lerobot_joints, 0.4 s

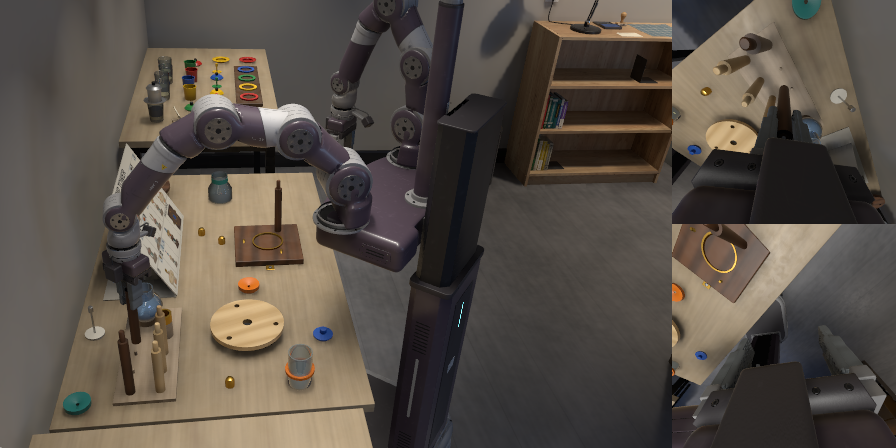R joints 6 0 23 135 0 22 -8, 289 -210 292, 0 0 -100, 5 -100 0, 94. L joints 46 45 22 74 0 39 43, 390 531 195, 0 1 -100, 100 -2 0, 21. Torso joints 738. Base. Camera -521 1299 1103, 40 -75 -52, -86 -50 6
{"right_j1.pos": 5.5, "right_j2.pos": 0.2, "right_j3.pos": 22.7, "right_j4.pos": 134.7, "right_j5.pos": -0.2, "right_j6.pos": 22.4, "right_j7.pos": -8.3, "right_grip.pos": 100, "left_j1.pos": 46.0, "left_j2.pos": 45.1, "left_j3.pos": 21.6, "left_j4.pos": 73.5, "left_j5.pos": -0.1, "left_j6.pos": 39.4, "left_j7.pos": 43.0, "left_grip.pos": 22, "t1.pos": 738.2, "forward.pos": 0.0, "left.pos": 0.0, "turn_left.pos": 0.0}

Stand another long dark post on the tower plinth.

{"right_j1.pos": 5.5, "right_j2.pos": 0.2, "right_j3.pos": 22.7, "right_j4.pos": 134.8, "right_j5.pos": -0.1, "right_j6.pos": 22.4, "right_j7.pos": -8.3, "right_grip.pos": 100, "left_j1.pos": 33.5, "left_j2.pos": 34.3, "left_j3.pos": 25.1, "left_j4.pos": 84.2, "left_j5.pos": -0.1, "left_j6.pos": 36.3, "left_j7.pos": 62.7, "left_grip.pos": 12, "t1.pos": 738.1, "forward.pos": 0.0, "left.pos": -0.1, "turn_left.pos": 0.0}
